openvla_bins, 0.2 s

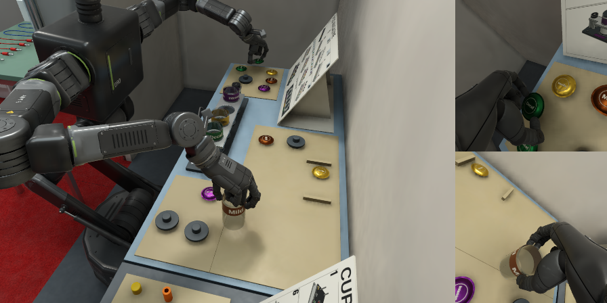R 16 111 759, 0 76 65, 97 16 -19, 54, tips 15 11 124, 23 80 126, 6 80 126, -10 40 66, -21 40 59. L 130 -391 1416, 0 76 65, -69 47 -55, 26, tips 16 -19 107, 17 -75 108, 6 -45 63, -10 -42 57, -22 -42 51. Base. Camera 660, 0 -76 -65

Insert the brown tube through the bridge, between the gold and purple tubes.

128 128 128 128 128 128 139 128 125 128 128 127 128 128 131 128 128 128 128 128 128 128 128 128 128 128 128 128 29 128 128 128 128 128 128 128 128 128 128 128 128 128 128 128 128 128 128
